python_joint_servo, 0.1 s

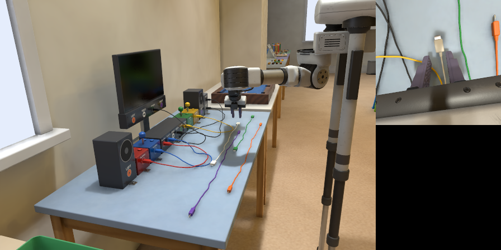R joints -45 95 100 128 -90 -54 7, 603 -213 65, 1 -42 -91, -100 -3 0, 28. Torso joints 593. Base. Camera 301 1341 500, 34 -89 -29, -94 -34 -6
arm.servo_j([-0.779, 1.652, 1.744, 2.227, -1.577, -0.949, 0.115])
arm.gripper.move(0.028)
torso.move(0.593)
base.move(0.000, 0.000, 0.000)

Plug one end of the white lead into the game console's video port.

arm.servo_j([-0.770, 1.648, 1.756, 2.220, -1.582, -0.944, 0.151])
